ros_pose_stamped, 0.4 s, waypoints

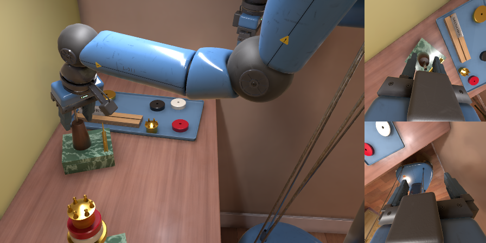R 324 -225 154, 8 0 -100, 0 -100 0, 94. L 611 185 115, 35 -17 -92, -43 -90 0, 43. Camera 152 677 561, 30 -75 -58, -93 -38 1
right_pose: {position: {x: 0.3239, y: -0.2249, z: 0.1536}, orientation: {x: -0.999, y: 0.000, z: -0.042, w: 0.001}}
right_gripper: {position: 0.0940}
left_pose: {position: {x: 0.6105, y: 0.1852, z: 0.1148}, orientation: {x: 0.956, y: -0.216, z: 0.195, w: 0.044}}
left_gripper: {position: 0.0435}

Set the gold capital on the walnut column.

right_pose: {position: {x: 0.3240, y: -0.2251, z: 0.1535}, orientation: {x: -0.999, y: 0.000, z: -0.042, w: 0.002}}
left_pose: {position: {x: 0.6500, y: 0.1282, z: 0.1572}, orientation: {x: 0.937, y: -0.277, z: 0.202, w: 0.059}}
left_gripper: {position: 0.0705}
